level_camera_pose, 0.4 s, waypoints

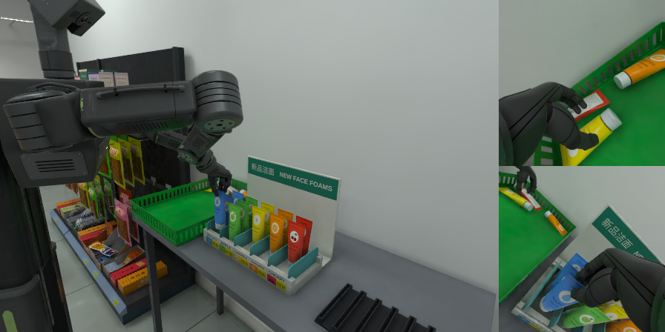R -96 345 852, 3 100 3, 70 -4 71, 4, tips 12 29 104, 20 45 106, 5 45 105, -9 35 47, -18 35 43. L -136 464 1276, 10 99 -10, -69 0 -73, 43, tips 12 -11 105, 20 -67 105, 5 -67 106, -8 -33 55, -18 -33 49. Base. Camera 535, 0 28 96, 100 -1 0
R476586463503600503570496571004t500500500i500500500m500500500r500500500l500500500 L466616569510599490431500427043t500500500i500500500m500500500r500500500l500500500 B500500500

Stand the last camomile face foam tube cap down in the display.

R476593463503600504570495571000t501515495i498492497m499493497l500499501 L466626569509599490432499426043r500500499l500500499
